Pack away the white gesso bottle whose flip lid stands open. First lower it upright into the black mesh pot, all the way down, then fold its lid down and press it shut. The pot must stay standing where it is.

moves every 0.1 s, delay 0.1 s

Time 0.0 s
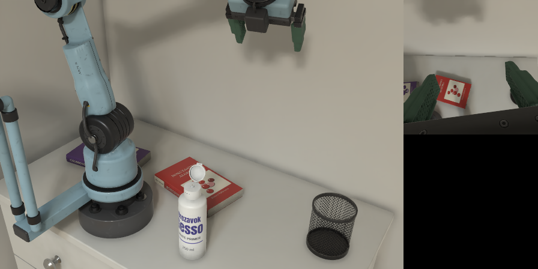C530 R530564443524578558592500461094

hold
R496503496499502501500
R489508490498506502500
R481514482497510503500
R474520476496512504500
R470524472495513504500
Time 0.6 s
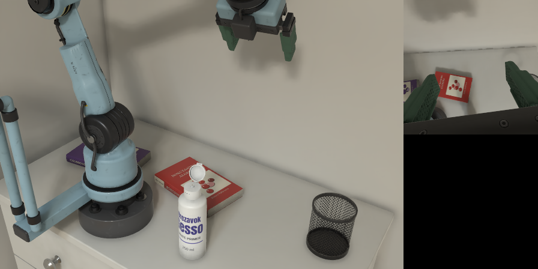C530 R524569436527581552587502451094

R468528470495514504500
R468530469494514505500
R467532469494514505500
R468533470495513505500
R468535471495514505500
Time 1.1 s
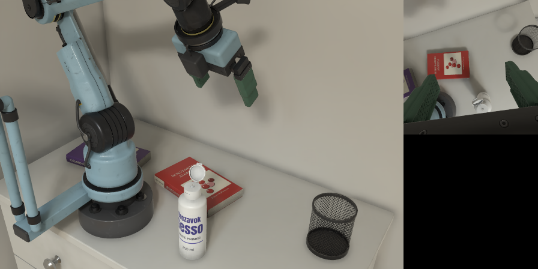C530 R508584422532587538573503432094

R469535472495514505500
R470536472494514505500
R472535473494513505500
R475533476495513505500
R479528480495513505500
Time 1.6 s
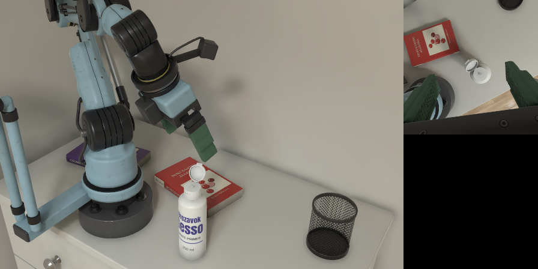C530 R494601409533592523555502416094

R484521484496511504500
R489513490497508503500
R495506495
R499502499499501501500
R500500500
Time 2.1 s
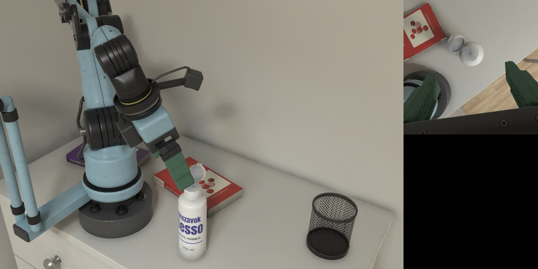C530 R489607404531594516545500410094

hold
R500501500
R503508501
R506516503
R508524504
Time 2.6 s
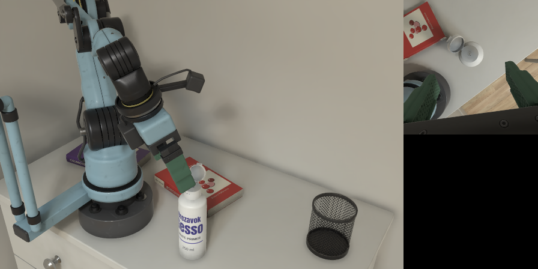C530 R490610405531594516545500411094

R510530505
R511535506
R512536506
R510532505
R508526504
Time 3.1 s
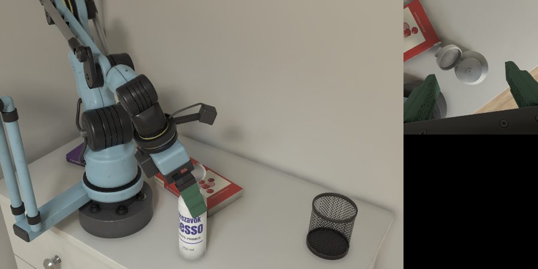C530 R495627407531594516545500411094

R505517503
R504510502
R502504500
hold
R500500500
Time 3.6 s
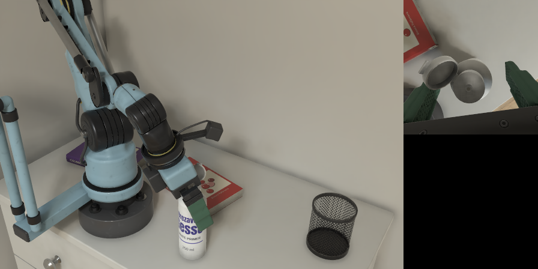C530 R497632408531594516545500411094

hold
R500500500500500500460
R500500500500500500460
R500500500500500500460
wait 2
R500500500500500500460
R500500500500500500472
hold
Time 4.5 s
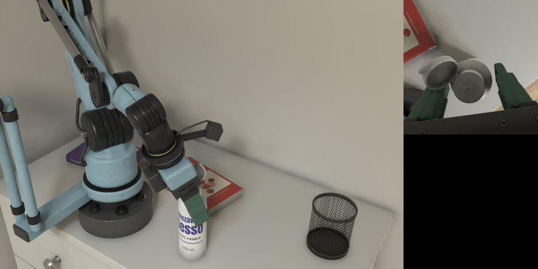C530 R497632408531594516545500411054

hold
hold
hold
R500496500500500500492
R500490500
R500479500500501500500
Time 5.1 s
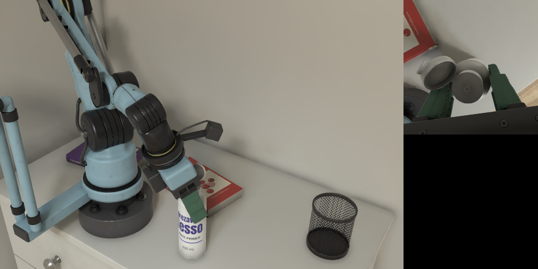C530 R497631408531594516545500411050

R500470500500502500500
R502460500500503500500
R505453500500504500500
R512452500500505500500
R521455501500505500500
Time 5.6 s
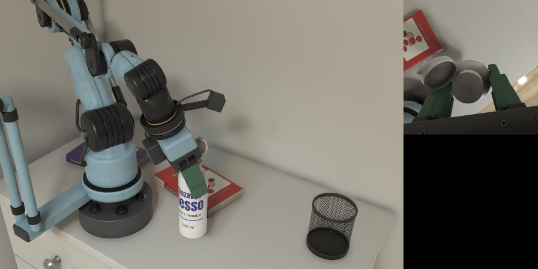C530 R498613408531594514540500409050

R533465503500505499500
R542475503500505499500
R548485504500505499500
R551493504501505499500
R552498504500505499500
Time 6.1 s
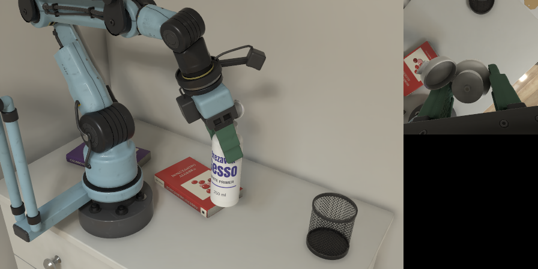C530 R516600409532594511533500405050

R552500504500505499500
R552500504500505500500
R552500504501505500500
R553500503500505500500
R552500503500505499500
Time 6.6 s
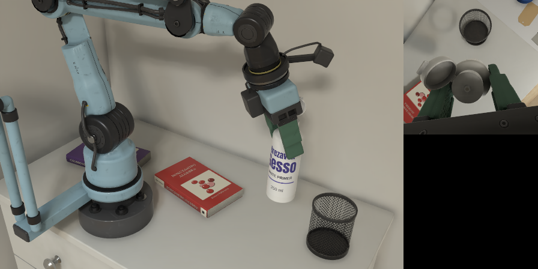C530 R542600411532594509524500403050

R547502503500505499500
R540505503500506499500
R529508502500505499500
R517511500500504499500
R507509500500503500500
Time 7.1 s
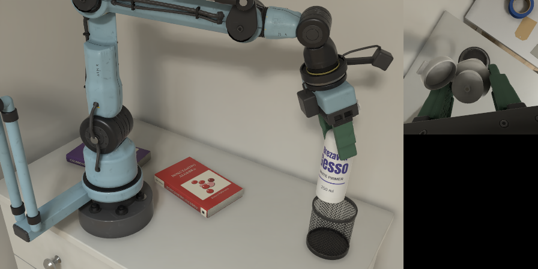C530 R562602413534594506516500401050

hold
hold
hold
R500505499
R500513499
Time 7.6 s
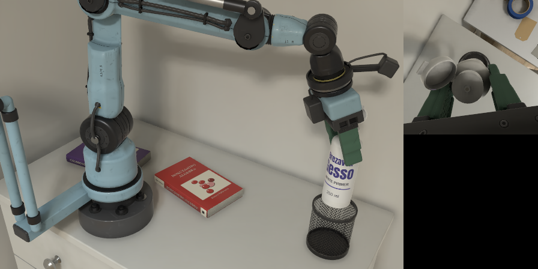C530 R563605413534594505514500401050

R500521499
R500525500
R500531500
R500536500
R500535500
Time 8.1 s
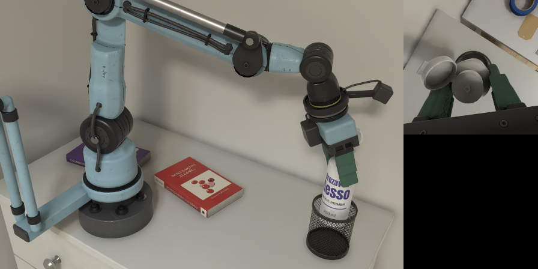C530 R563619412534594505514500401050

R500530500
R500523500
R500517500
R499511500
R499506500
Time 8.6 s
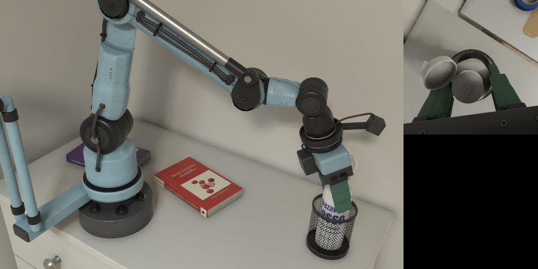C530 R563630412534594505514500401050

hold
hold
R501501499500500500528
hold
hold
R500501500
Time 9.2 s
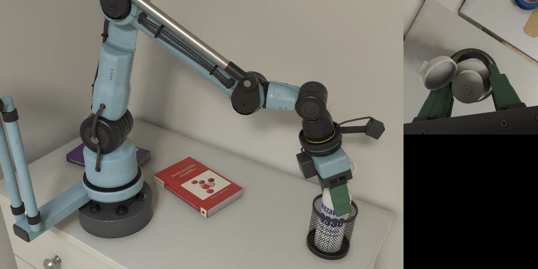C530 R563631412534594505514500401055

hold
hold
R500498500
R497493500
R495486499
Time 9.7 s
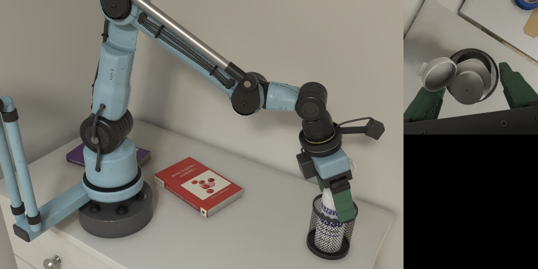C530 R563631412534594505514500401078

R491476499
R489468498
R486463498
R486463498
R488468498
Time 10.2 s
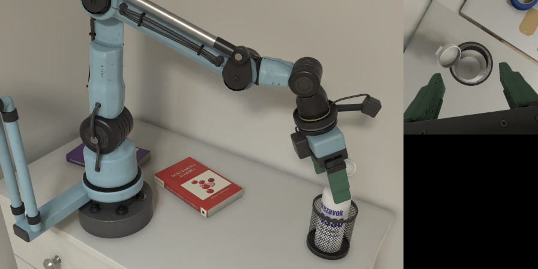C530 R558617412534594505514500401078

R491475499
R495486499
hold
R500499500
hold
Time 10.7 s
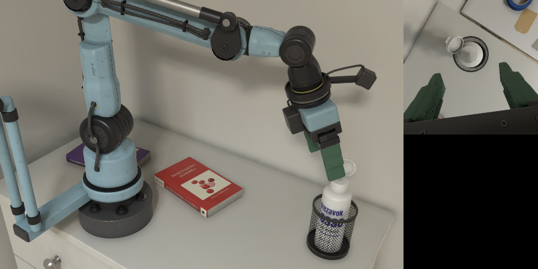C530 R555608411534594505514500401078

hold
R507501506500500500460
R515501512500500500460
R522500518500500500460
R525500521
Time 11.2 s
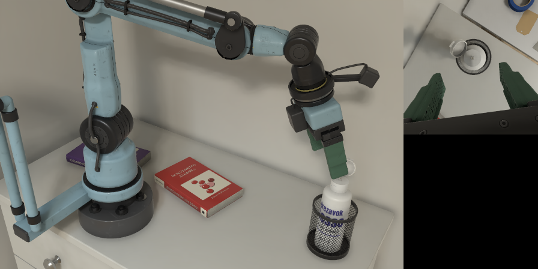C530 R558608414534594505514500401078

R529500524500500500460
R530501525500500499460
R528506523500500499460
R522512517500500500462
R512517508
